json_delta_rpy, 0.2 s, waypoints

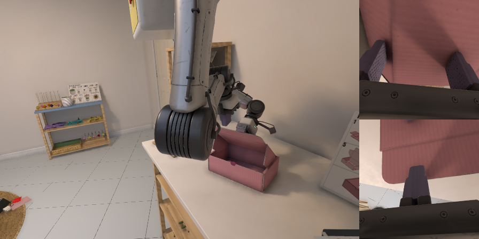R 200 -31 1051, 25 15 -96, 51 -86 0, 0. L 315 37 910, -61 -37 -70, -60 -36 71, 94. Base. Camera -136 -646 1293, 23 92 -31, 96 -27 -7

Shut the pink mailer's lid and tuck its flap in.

{"right": {"position": {"x": -10.0, "y": -5.5, "z": -12.6}, "rotation": {"roll": 0.4, "pitch": -0.5, "yaw": 0.0}}, "left": {"position": {"x": -1.4, "y": -0.3, "z": -0.9}, "rotation": {"roll": 0.2, "pitch": -0.2, "yaw": 0.0}}, "base": {"forward": 0.0, "left": 0.1, "turn_left": 0.0}}
